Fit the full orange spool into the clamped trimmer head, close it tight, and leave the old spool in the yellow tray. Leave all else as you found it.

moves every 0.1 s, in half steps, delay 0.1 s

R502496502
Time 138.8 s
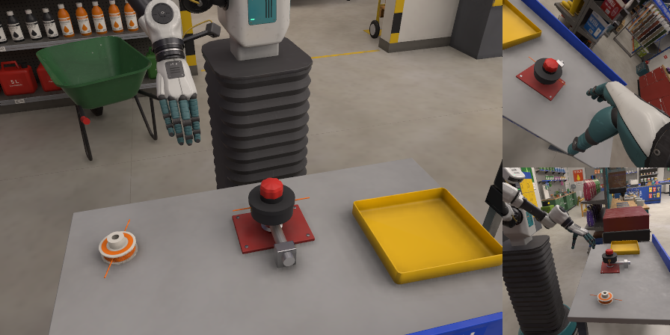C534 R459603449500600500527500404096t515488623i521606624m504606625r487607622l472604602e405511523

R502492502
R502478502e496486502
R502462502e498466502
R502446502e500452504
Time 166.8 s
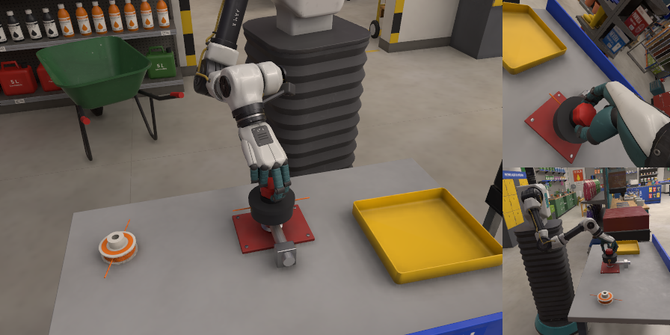C534 R502628424500600500558500419038t515520624i524573625m505574625r490542559l478541554e465603515

R502498500502394500500t500523494i499489497r499501499
R502498500500394500500t500524494r500501498l500500499
R504498503500396498500t500526493i498488497m501487496l500501499
R504498503502394498500
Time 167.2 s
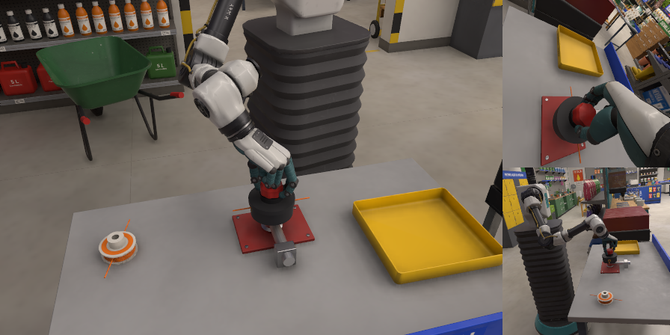C534 R502628424500600499598500480038t515520624i525572625m506574625r490543557l478541552e464595502

R504498503502394500500t501528492i498487497m500487496l500500499
R504498503500402500500
R504496503500434500500
hold
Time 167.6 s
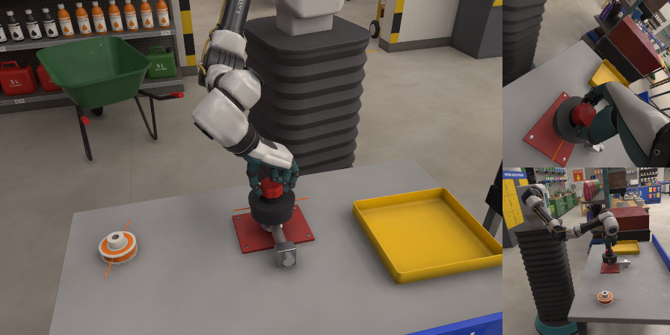C534 R502628423501600500591499542038t516520624i525572625m505573625r490543557l478541552e479588488

R503496505
hold
hold
Rt499515497i499493499m501493498
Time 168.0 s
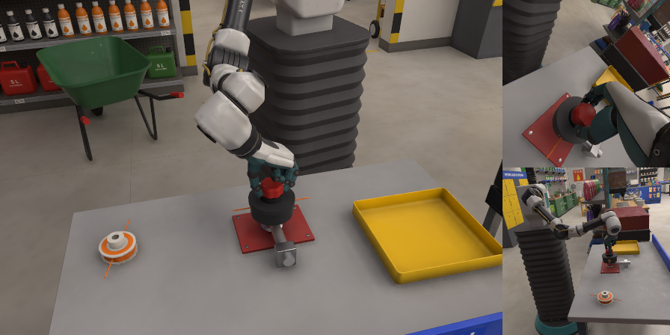C534 R502628423501600500590499544038t516520624i525572625m505573625r490543557l478541552e479588488

R503498505500502502500t501500500i500500501m500499500
R503498505500506502500t500498500i500502500m500502500
R503498505500518500500t500496500i500504500m500505500
R502498502500552500500t500494500i500508500m500508500r500499502l500500501
R500498502500586502500t500495500i499506500m501506500r500498503l501499504
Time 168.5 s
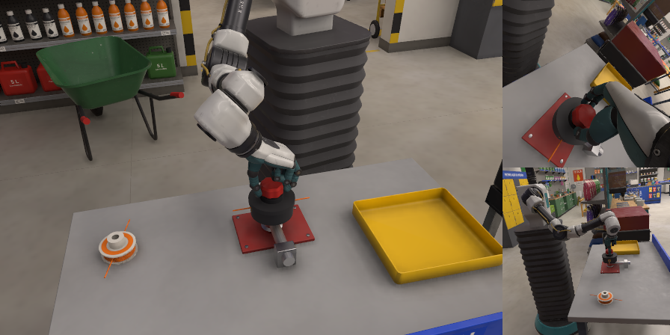C534 R502629423500600500596500529048t516515624i525577625m505578625r490542557l478541552e475590491

R497496504500606500500t499497500m501503500r500497504l500499503
R499496504498610500500t499500500r500499506l501498504
R502496502498610500500l501498503
R506496501498610500500l501499503
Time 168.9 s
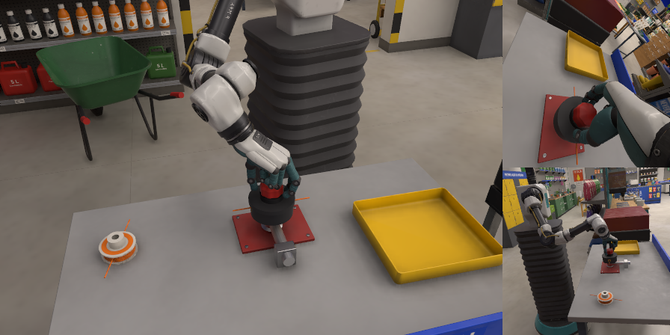C534 R502629424499600501589501455053t515512625i524580625m506581625r490540563l479539557e461597507

R506496501498610500500t500501500r500500502
R504496501498610500500r500500502l500500502
R502498500498610500500
R502498500500610502500l500500501
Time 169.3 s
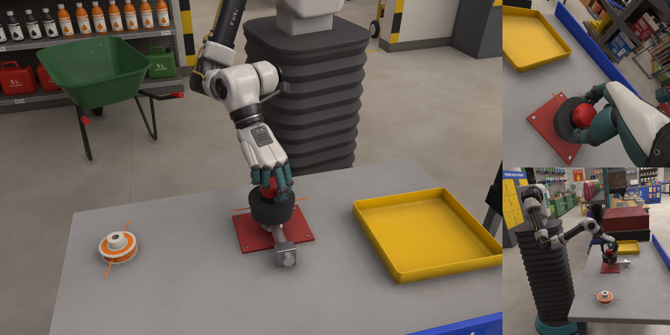C534 R502629424501600500532500405053t515513625i524580625m506581625r490540566l479539559e471607518

R502496500500612502500
R502496500500610502500
R502496502502610502500
R502496502502610502500
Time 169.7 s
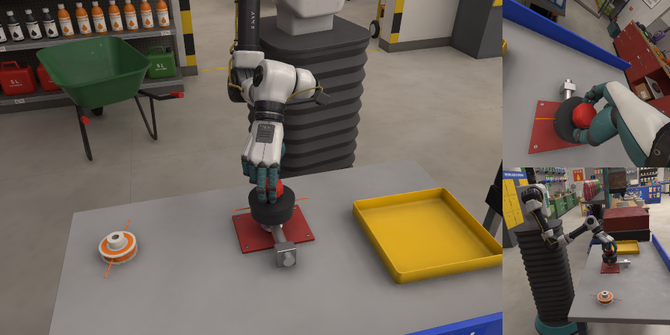C534 R502629424502600500456501410053t515513625i524580625m506581625r490540566l479539559e497611518

R502496500502610502500
R502498500502612502500
R502496502502612502500
R502494502501604504500
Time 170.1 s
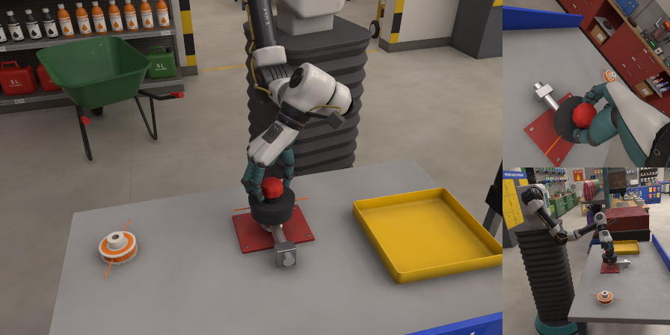C534 R502629424501600500406501467053t515513625i524580625m506581625r490540566l479539559e511605507

R502494502499566504500
R502494502500528502500
hold
hold
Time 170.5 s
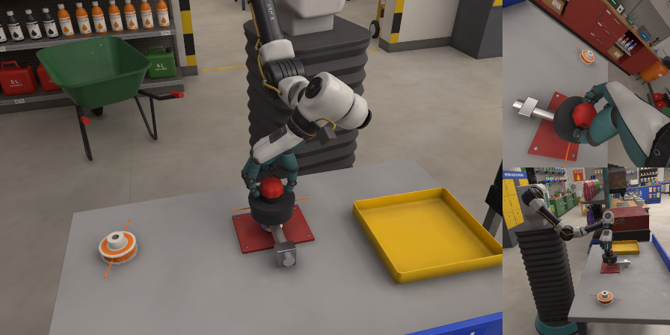C534 R502629424500600500400500497053t515513625i524580625m506581625r490540566l479539559e514600501

hold
R502496502500498500500t500505500i500495500m500495500
hold
R502498502500498500500t500505500i500495500m500495500
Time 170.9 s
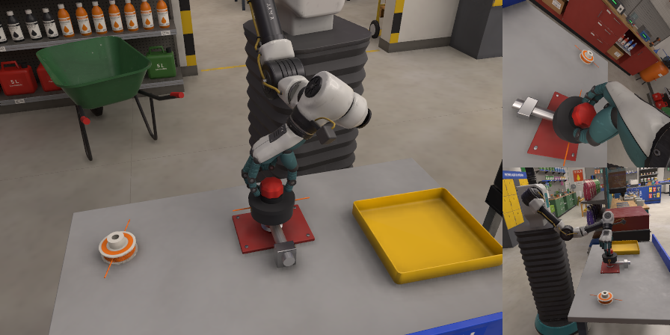C534 R502628424500600500400500496046t515516625i524577625m506577625r490540566l479539559e514600501

R500498502500496500500t500504500i500495500m500495500
R502496502500494500500t500504500i500499500m501500500
R502496502500488500500t500504500i500501500
R504496503500476500500t500509498i499495499m500495499r500500499
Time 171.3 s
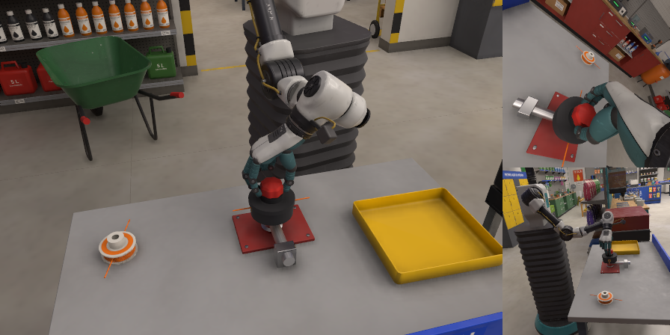C534 R502628424500600500400500492042t516519625i524576626m507576625r490540566l479539559e513601502

R502498502500460500500t501519495i499488498m499489497r500500497l501501498
R501498504500434500500t502527492i498483496m499485495
R501496504498410500500m500486496r500500497l501500497
R501496504498398500500t501524494i499485497r500500497l500500497
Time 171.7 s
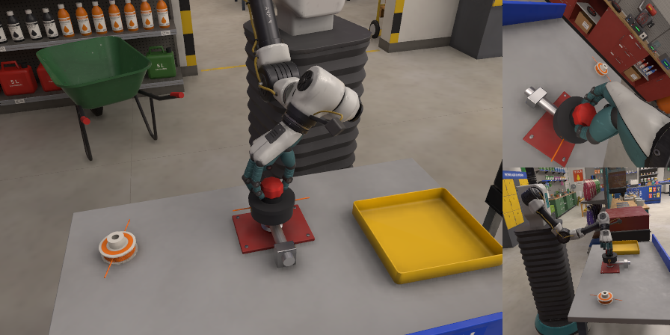C534 R502629424500600500413500450038t517521624i523574625m506574625r490540563l479539557e509607511

R502496502500396500500t500527492i499483496m500486496
R502496502500394500500r500500497l500500498
R502496502500394500500r500500497l500501498
R502496502500396500500t500525493i499486497m500488496l500501498
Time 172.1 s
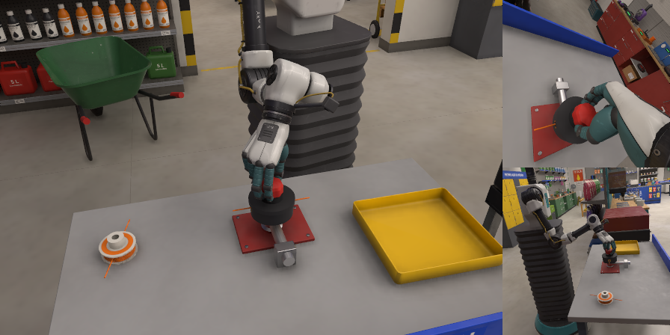C534 R502628424500600500470500405037t516521624i524574625m506574625r491540560l479540554e493611519

R502496502500394498500t501527492i498484497m500487496r500501497l500501498
R502496502500394498500l500501498
R502496502500396498500r499501498
R502496502500396498500r499501499l500501499
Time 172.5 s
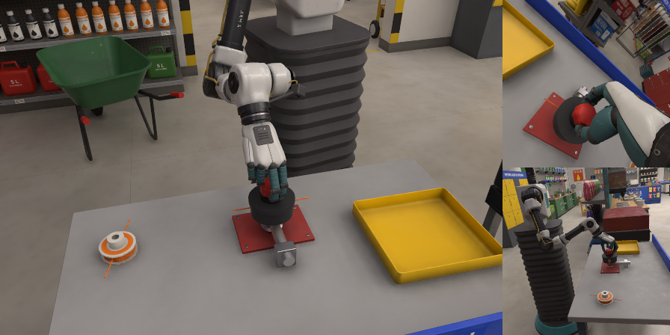C534 R502628424499600500543500410038t515521624i523574626m506574625r490541557l478541552e469606517

R502498502500396498500
R502496502500396498500
R502496502502394500500r500501499
R502496500500396500500t501525493i499486497m500488497
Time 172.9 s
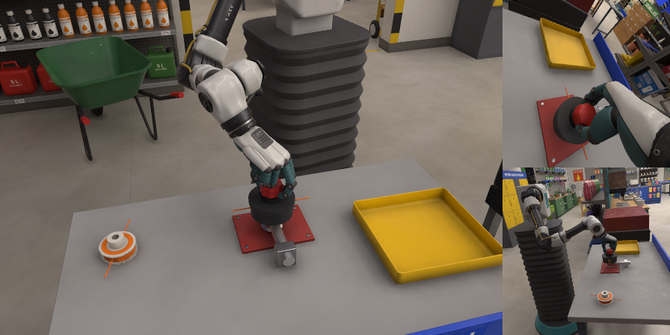C534 R502628424499600500593501462037t515521624i523573626m506574625r490542556l478542551e462596506

R502496500500396500500t502528492i499484496m500487496
R502496500500394500500i499485496r500501500
R502496502500400500500
R504496503500434500500
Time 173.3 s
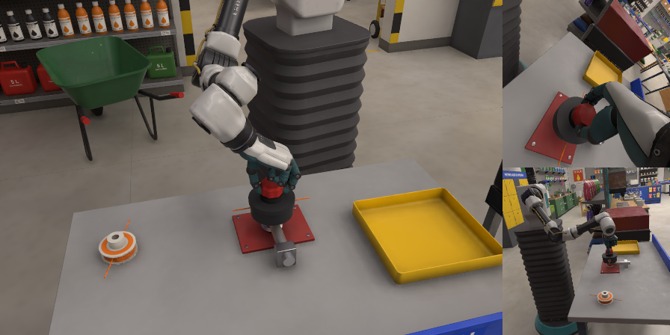C534 R502628424500600499594500534037t515521624i524573625m507573625r490543556l478542551e476589490

R504496503502474500500
hold
hold
hold
